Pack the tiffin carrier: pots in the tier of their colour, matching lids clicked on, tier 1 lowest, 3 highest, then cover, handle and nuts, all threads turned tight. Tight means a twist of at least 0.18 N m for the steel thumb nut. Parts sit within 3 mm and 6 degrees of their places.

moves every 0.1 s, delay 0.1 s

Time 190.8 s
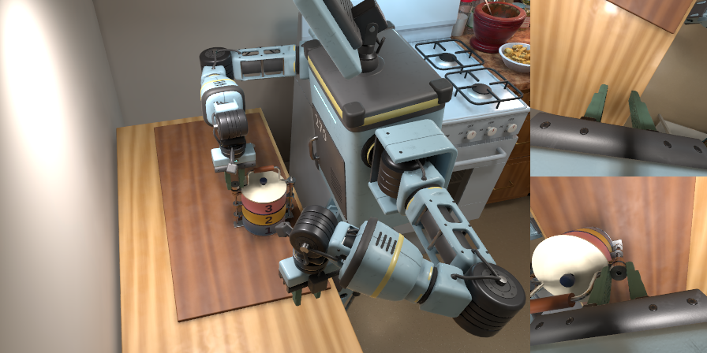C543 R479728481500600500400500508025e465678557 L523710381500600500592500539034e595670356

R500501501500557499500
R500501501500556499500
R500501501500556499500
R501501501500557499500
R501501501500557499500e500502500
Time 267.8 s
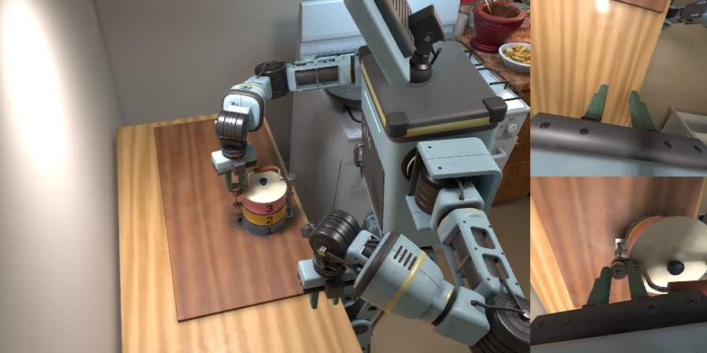C543 R480729481500600499592501539026e506685553 L532710378500600500597500523034e598670341

hold
hold
R501501501500499500510
R501501501500499500507
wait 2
R502498503
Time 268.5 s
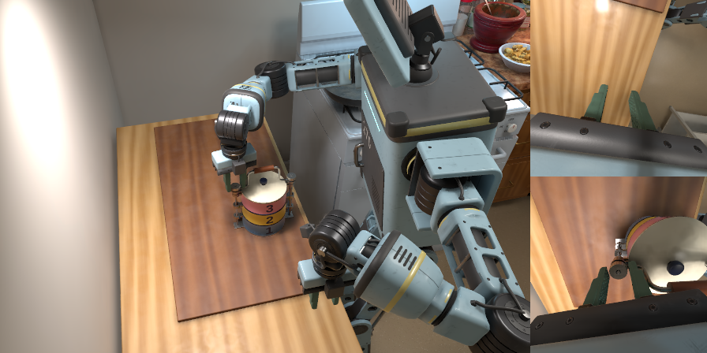C543 R480728481499600499592501540032e506685553 L532710378500600500597500523034e598670341

R504491509
R507484520500499500518
R513480535e503489535
R518479548501499499500e507480548
R521481553e511482553
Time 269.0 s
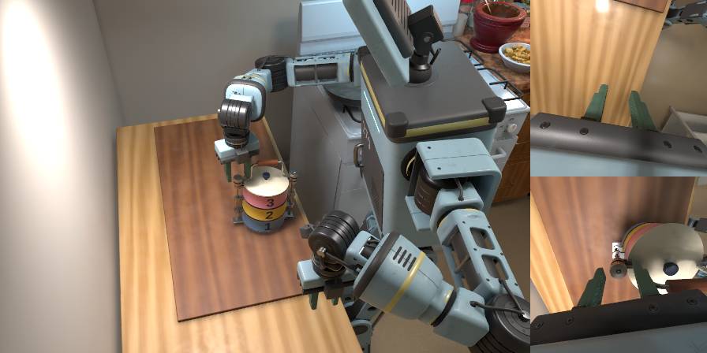C543 R484721495499600500592501540050e507681568 L532710378500600500597500523034e598670341

R521481554500499499500e516480553
R521483553e521480552
R519481552501499499500e524484548
R518484551e526491544
R516486545
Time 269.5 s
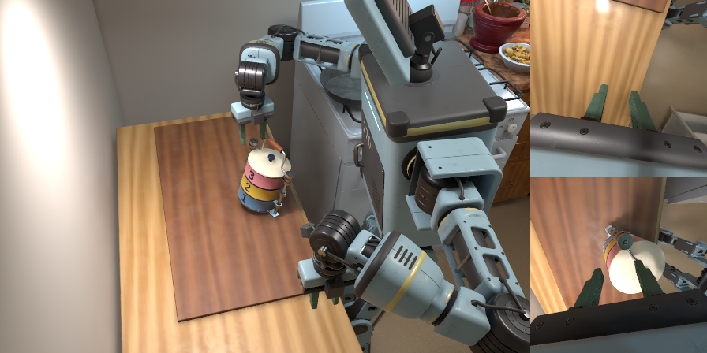C543 R493712522499600500591501542051e519672596 L532710378500600500597500523034e598670341

R511489533
R506493519
R502497508
hold
hold
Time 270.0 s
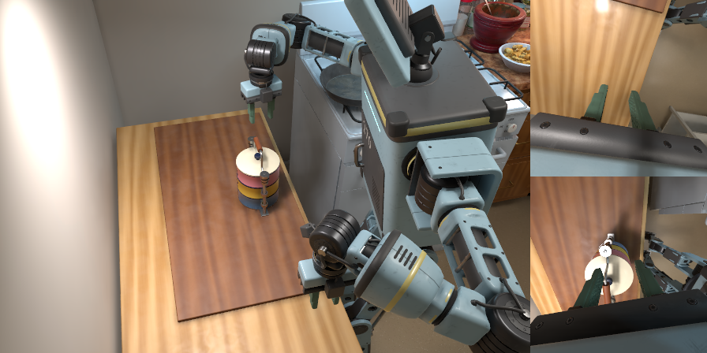C543 R497708534500600500591500542051e525671604 L532710378500600500597500523034e598670341

R498500489500501500490
R497501477500504500500
R495501464500510499500e480492473
R494502458500514500500e478485467
R495501463500511500500e482489470
